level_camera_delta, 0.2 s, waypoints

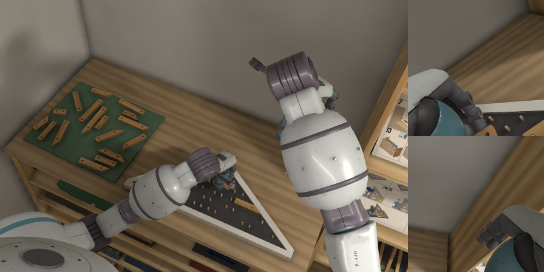R 266 823 727, 0 100 0, 78 0 62, 119, tips 21 -14 152, 30 130 154, 6 130 155. L 109 1309 866, 0 100 0, -48 0 -88, 18, tips 21 -38 153, 34 -76 155, 9 -76 155. Base. Camera 1391, 3 78 63, 100 -3 0

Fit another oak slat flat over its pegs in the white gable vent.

R500500500 L513501483500495501486t500494499i499503499m500503499 B500500500
